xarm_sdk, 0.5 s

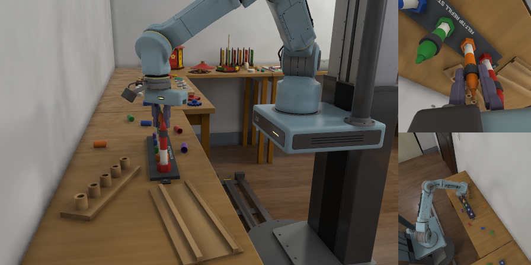R 555 242 118, 1 0 -100, -81 59 0, 20. Base. Camera 595 1098 361, -16 -94 -30, -99 17 0
arm.set_servo_cartesian([554.9, 241.6, 117.6, -179.7, 0.2, -126.3])
arm.set_gripper_position(232)
base.move(0.0, 0.0, 0.0)

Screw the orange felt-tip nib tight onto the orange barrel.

arm.set_servo_cartesian([544.3, 237.7, 113.3, -180.1, -0.4, -190.9])
arm.set_gripper_position(1)
